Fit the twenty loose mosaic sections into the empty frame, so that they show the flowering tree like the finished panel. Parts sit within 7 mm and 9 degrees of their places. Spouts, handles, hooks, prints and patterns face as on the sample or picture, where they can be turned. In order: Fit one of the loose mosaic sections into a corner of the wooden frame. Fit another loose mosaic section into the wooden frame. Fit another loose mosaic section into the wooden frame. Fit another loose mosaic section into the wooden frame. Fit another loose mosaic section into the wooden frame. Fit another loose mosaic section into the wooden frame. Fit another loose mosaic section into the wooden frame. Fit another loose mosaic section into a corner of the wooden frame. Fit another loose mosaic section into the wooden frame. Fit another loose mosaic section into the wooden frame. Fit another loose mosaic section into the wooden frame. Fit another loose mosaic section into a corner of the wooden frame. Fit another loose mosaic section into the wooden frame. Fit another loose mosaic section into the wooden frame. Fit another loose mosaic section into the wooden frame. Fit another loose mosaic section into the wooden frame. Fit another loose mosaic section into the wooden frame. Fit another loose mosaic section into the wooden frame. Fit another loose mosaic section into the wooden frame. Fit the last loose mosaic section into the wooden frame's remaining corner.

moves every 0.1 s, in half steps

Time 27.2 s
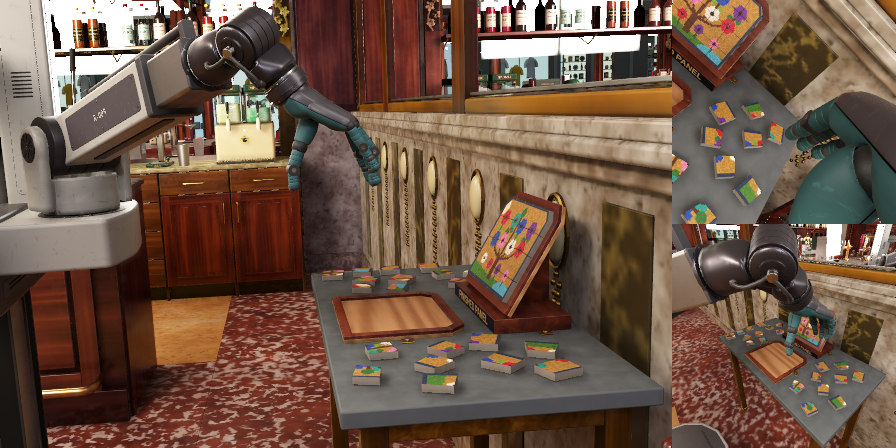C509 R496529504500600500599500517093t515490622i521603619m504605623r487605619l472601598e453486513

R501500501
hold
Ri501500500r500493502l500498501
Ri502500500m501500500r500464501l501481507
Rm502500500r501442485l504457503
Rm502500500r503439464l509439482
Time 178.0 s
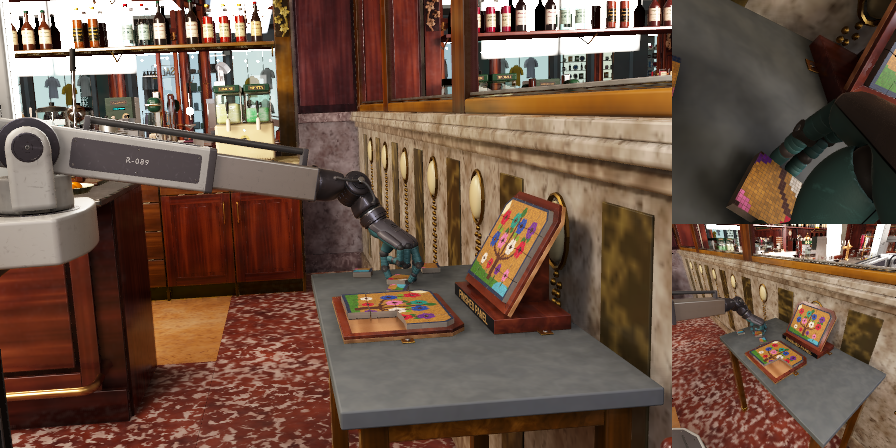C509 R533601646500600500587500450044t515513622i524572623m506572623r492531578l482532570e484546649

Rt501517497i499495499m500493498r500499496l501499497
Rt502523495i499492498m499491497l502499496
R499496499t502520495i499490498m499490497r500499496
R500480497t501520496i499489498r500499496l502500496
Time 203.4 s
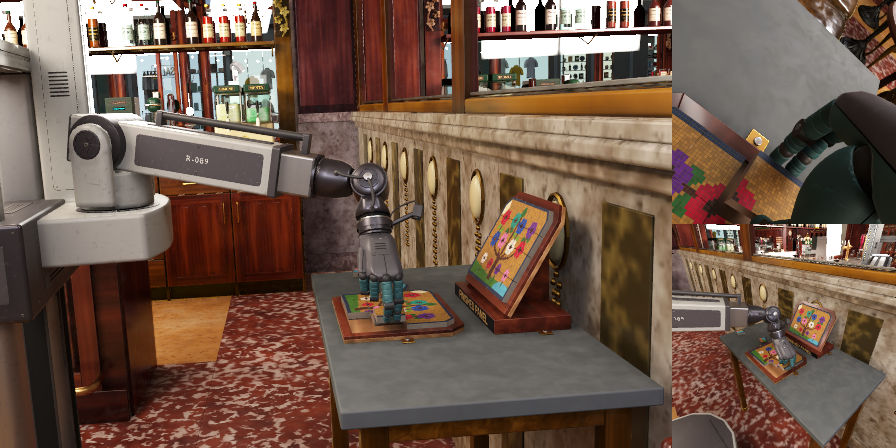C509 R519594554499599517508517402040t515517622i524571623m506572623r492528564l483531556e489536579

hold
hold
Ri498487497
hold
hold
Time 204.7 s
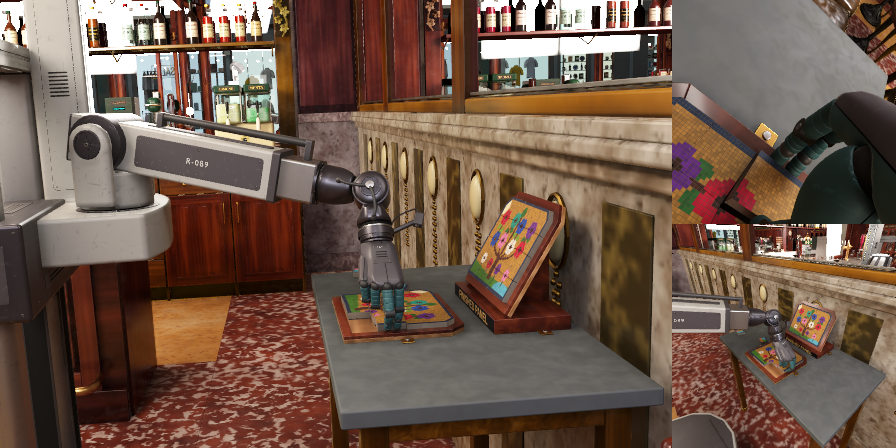C509 R519598555499598517508517402040t515517622i524571623m506571623r492528564l483531556e490539579

hold
hold
R503500500t501516497i499491499m500493498
R504502501t500505499i500497499m500498499r500500499
Rt500499500i500501500m500501500r500500501
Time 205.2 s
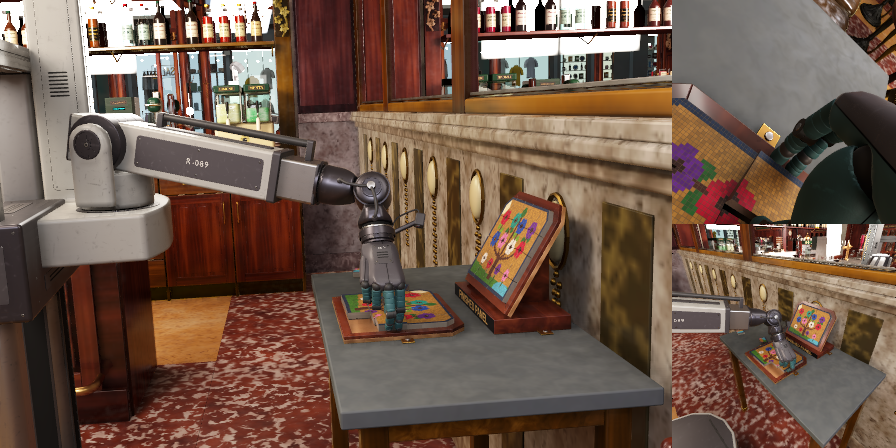C509 R519598555499599517508517402041t515516622i524572623m506572622r492528564l483531556e491539579

R501500501r499500500
Ri500501500m500501500r500500499
R501498501t501500500i500501500m500502500r500500499
R501482501t500498500i500503500m500504500
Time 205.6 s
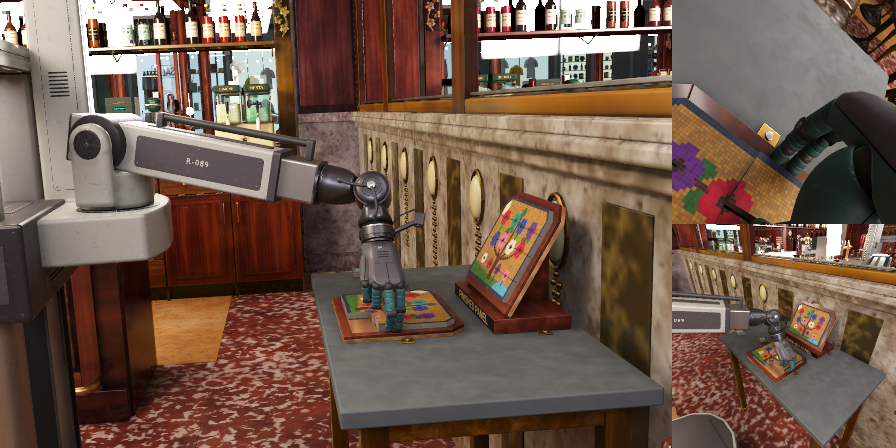C509 R519597555499599517508517402044t516514622i524573623m506574622r492528565l483531557e491539580

R502464507499500501500t500495499i500508500m500509500r500500503l500499504
R502456537497504503500t500497500l500500504
R504462571496508502500t499500500r499502509l500500509
R508476599494512500500t500502500i500502500l500500505
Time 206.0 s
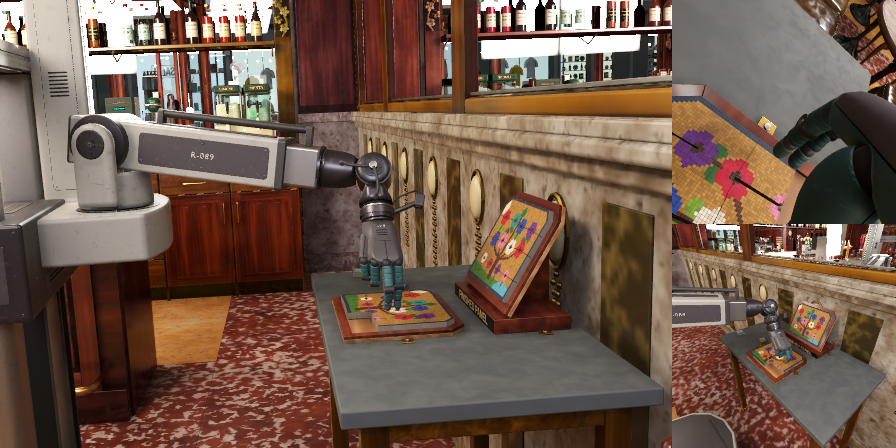C509 R520589566499599515504515401055t515512622i524581623m506582622r492529571l483531563e491532587

R507492614493514502500t500502500r499501505l500500506
R508500623493514502500r500501503l500500504
R508502623493514502500r500501503l500500504
R508502623493516502500l500501502
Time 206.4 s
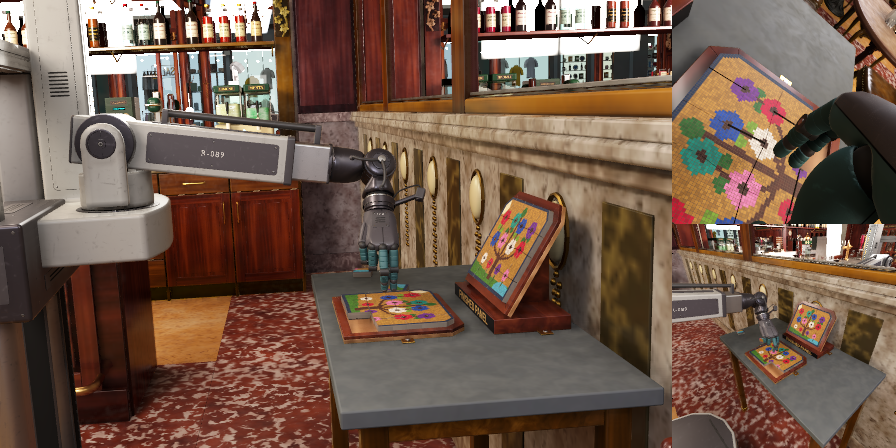C509 R521588591499600508494508401054t515513622i524581623m506582622r492531577l482530568e494532610

R508502623493516502500r500501502l500501502
R508502623494516500500l500501502
R508502623494514500500l500501502
R507502612494512500500l500501502
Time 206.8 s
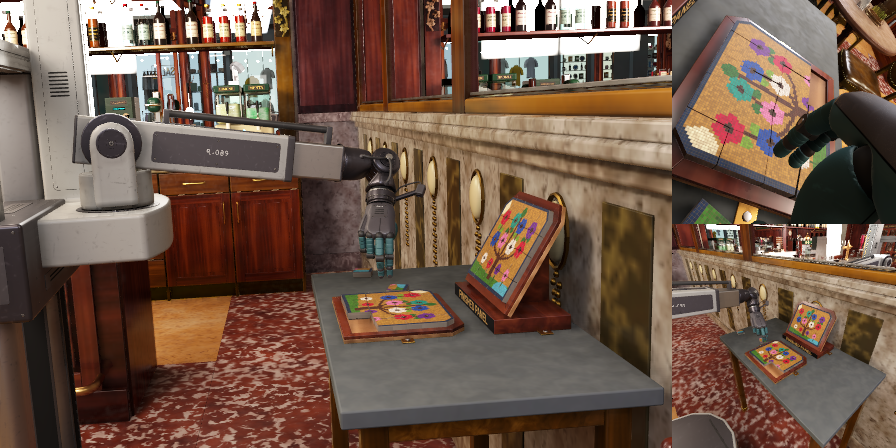C509 R522588617500600502483502402054t515513622i524581623m506582622r492531578l482532570e499534635

R508502596496512502500
R505502572499510501500
R504502549499506501500
R503500524
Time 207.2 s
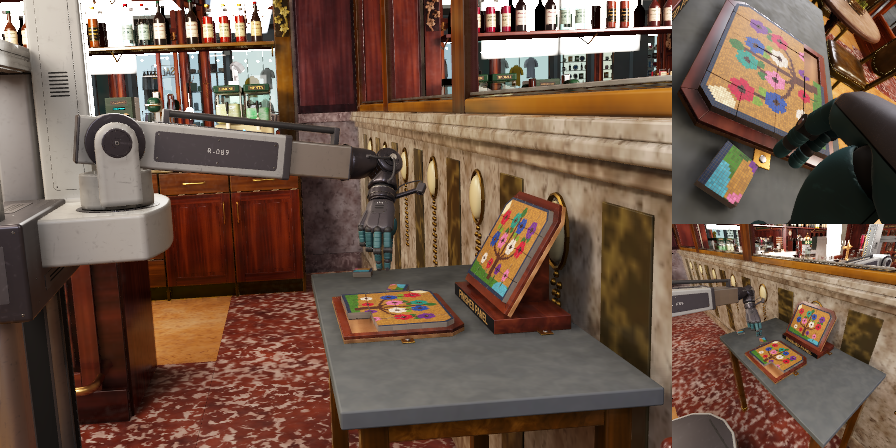C509 R523588631500600499477499403054t515513622i524581623m506582622r492532578l482532570e503535650

hold
hold
hold
hold
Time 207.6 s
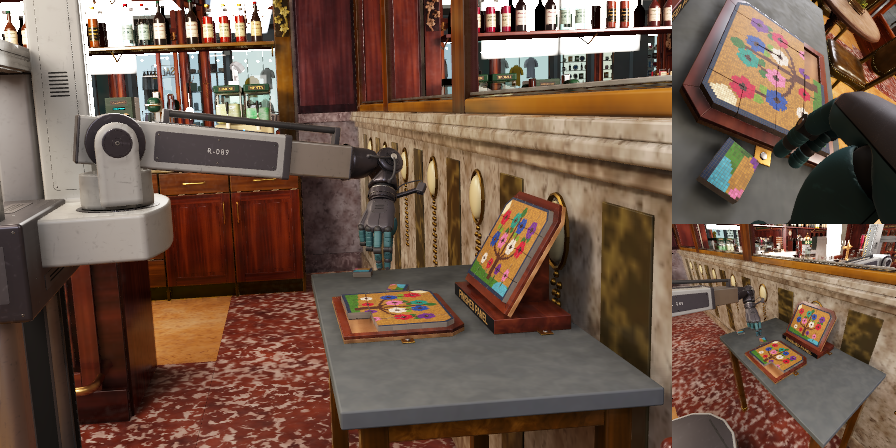C509 R523588631500600500477500403054t515513622i524581623m506582622r492532578l482532570e503535651

R513518482500504500500
R523536469500506500500
R523550472
R515552481501502499500
